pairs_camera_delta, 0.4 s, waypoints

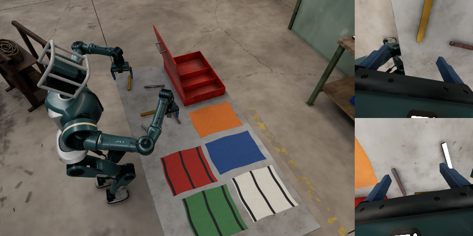R -58 7 1520, 2 63 78, -91 33 -24, 110. L -381 -285 1763, 3 63 78, 100 -6 2, 110. Base. Camera 1319, -3 -62 -78

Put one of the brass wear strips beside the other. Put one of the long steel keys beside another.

R: position x=+0 y=+0 z=+0 | L: position x=+0 y=+0 z=-1 | base forward=+40 left=+47 turn_left=+0.6
